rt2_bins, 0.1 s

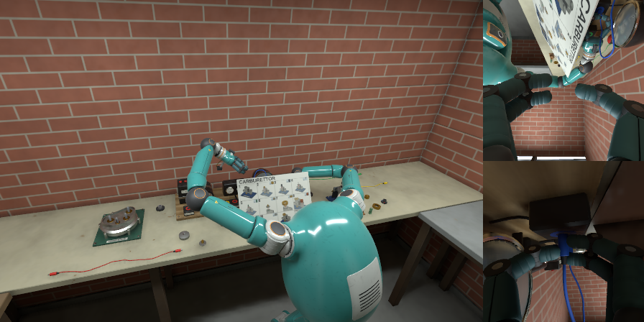R 541 -99 65, 28 76 -59, -92 38 5, 5, tips 0 -12 129, 12 12 132, -12 9 129. L 467 111 353, -23 -76 -61, 95 -31 3, 26, tips 0 22 129, 12 -21 131, -12 -21 130. Base. Camera -470 712 971, 76 -47 -46, -52 -85 1

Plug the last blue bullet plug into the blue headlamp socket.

0 127 128 131 128 128 128 216 128 122 130 128 134 129 128 133 129 128 128 128 128 128 128 202 128 128 128 128 128 128 128 128 128 128 128 128
